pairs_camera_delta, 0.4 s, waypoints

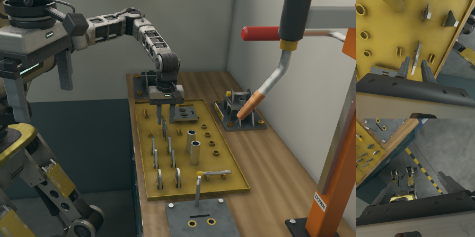R -215 -34 557, -4 86 50, -27 47 -84, 110. L -44 6 1167, -5 86 50, -98 5 -18, 30. Base. Camera 653, 4 -87 -50

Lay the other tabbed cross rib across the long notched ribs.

R: position x=+0 y=+0 z=+0 | L: position x=-1 y=+19 z=+11 rotation rx=-0.1 ry=+0.7 rz=-0.2 | base forward=+0 left=+0 turn_left=+0.0
